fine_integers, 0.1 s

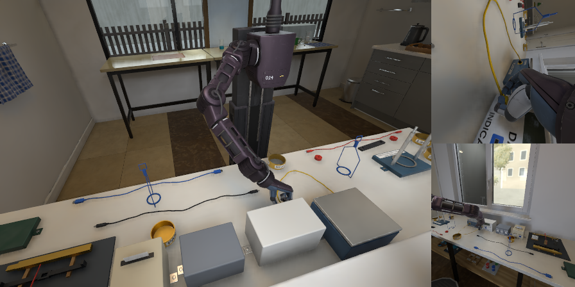R 579 -174 33, 59 1 -80, -1 100 1, 0, tips 16 30 89, 17 43 90, 5 38 53, -8 35 47, -18 35 43. Base. Camera 926 -493 616, -79 19 -58, 26 97 -4
57871,-17444,3257,-68,25060,96,0,1637,3048,8870,1652,4335,9032,549,3756,5272,-823,3542,4725,-1817,3477,4260,0,0,0

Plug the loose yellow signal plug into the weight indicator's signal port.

58252,-17592,3380,46,25052,73,34,1537,3748,8670,1752,3835,8732,549,3756,5472,-845,3498,4773,-1817,3477,4360,-4,-4,-1
